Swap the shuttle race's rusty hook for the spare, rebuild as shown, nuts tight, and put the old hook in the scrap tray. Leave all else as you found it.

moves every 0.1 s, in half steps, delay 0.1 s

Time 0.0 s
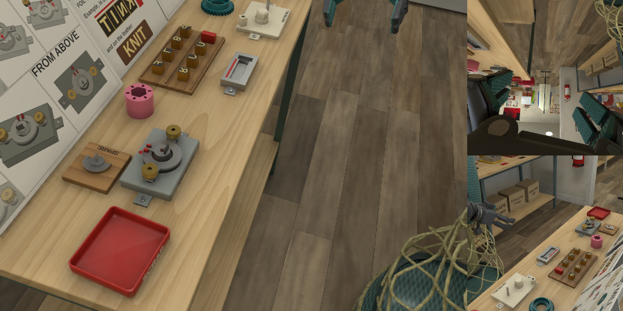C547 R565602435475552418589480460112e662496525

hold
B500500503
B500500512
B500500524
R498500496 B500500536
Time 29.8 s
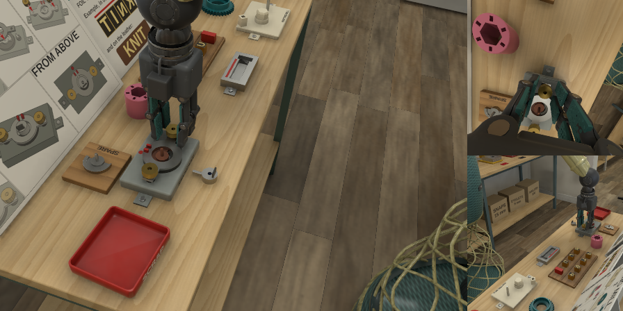C547 R483626383500600500586500449032e570486379

R499500502500526500500
R500500500502506501500
hold
hold
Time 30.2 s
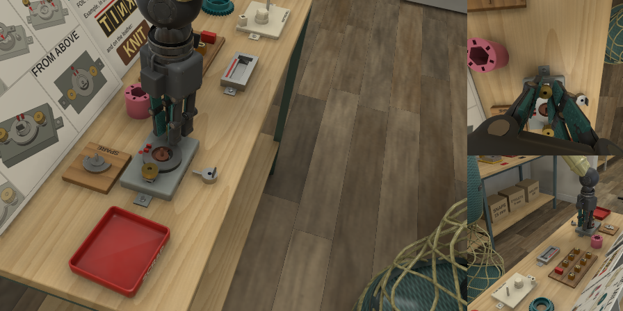C547 R483626384500600500579500439021e571487377

hold
hold
R500500500500452500500
R500500500500406500500
R500502500498394499500
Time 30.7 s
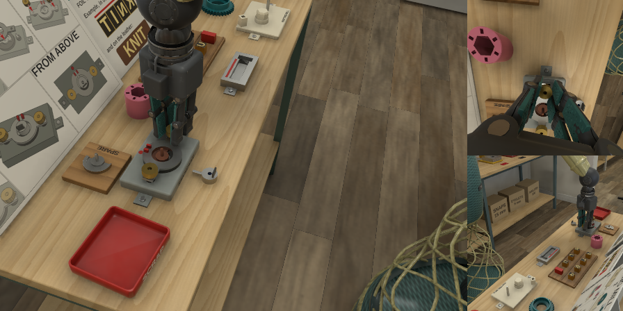C547 R483626384500600501592500460021e570486379

R500502500498392499500e479488594
R500502500498390499500
R500502500497392498500
R500502500497392498500
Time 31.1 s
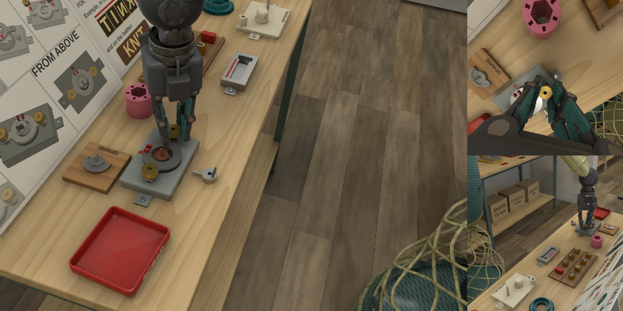C547 R483626384499600501591500541021e567483397

R500502500498392499500
R500502500498392499500
R500502500500392497500e476518591
R500502500500392497500
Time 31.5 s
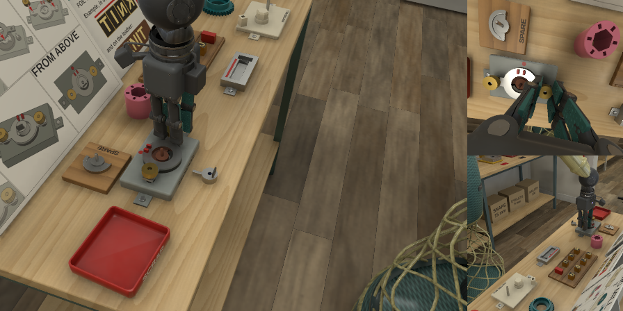C547 R483626384500600501521499598021e562485420

R500502500498390499500
R500502500498392499500
R501502498498392499500
R501502498498392499500e479542584
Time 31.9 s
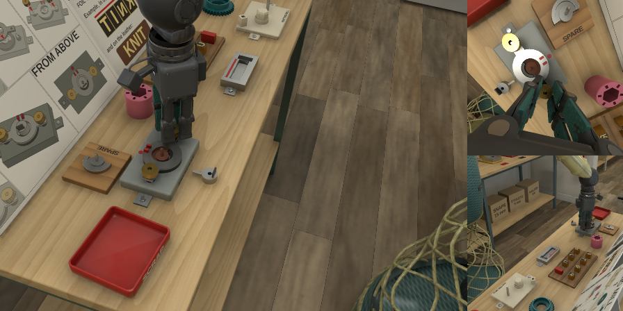C547 R483626384500600501450499587021e559489432

R501502498498392496500
R500502500498392496500
R501502498497390498500
R501502498498390499500
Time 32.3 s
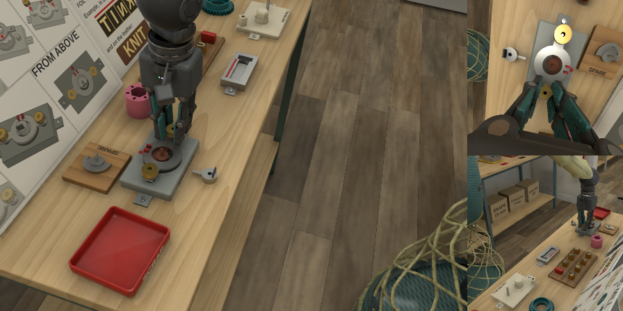C547 R483626384500600501402500521021e555498448

R501502498498392499500e485550558
R501502498498392499500
R501502498497392498500
R501502498500392497500
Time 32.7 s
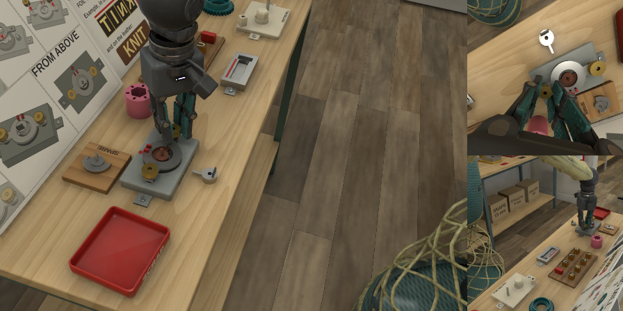C547 R483626384499600501419500441021e553507460

R501502498500392497500e487546538
R501504498498394499500
R501502498498402499512
R501504498498438499500
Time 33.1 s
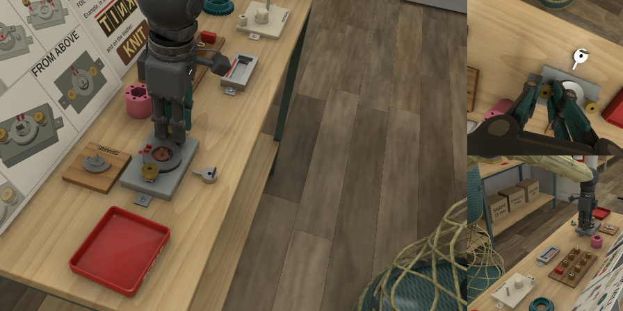C547 R483626384499600500496500400024e550517469

R501504498498486499500
R501500498500542500500e501494496
R501498498500586500500
R501498498500604500500
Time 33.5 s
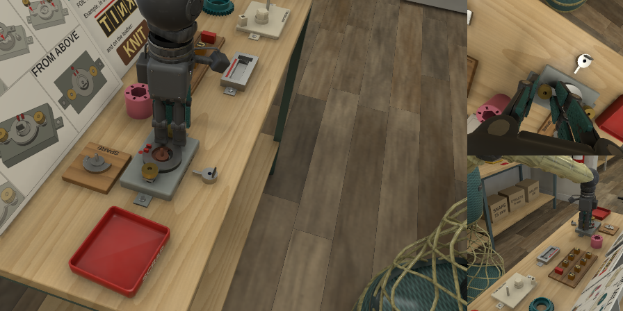C547 R483626384500600500472500404033e550516468

R501498498500608500500e509462467
R503498500501608498500
R500498500500606500500
R500498500502608501500e511460458
